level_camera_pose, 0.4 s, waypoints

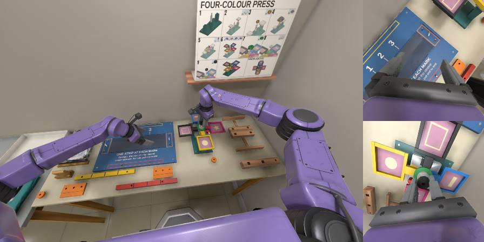R 126 558 474, 0 100 2, -59 -2 81, 31. L -197 572 380, 42 85 32, 59 0 -81, 94. Base. Head -8 49. Camera 1536, 0 75 66, 100 0 0
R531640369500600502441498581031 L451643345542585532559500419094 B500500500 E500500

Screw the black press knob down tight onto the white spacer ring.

R531643368500600500432500573000
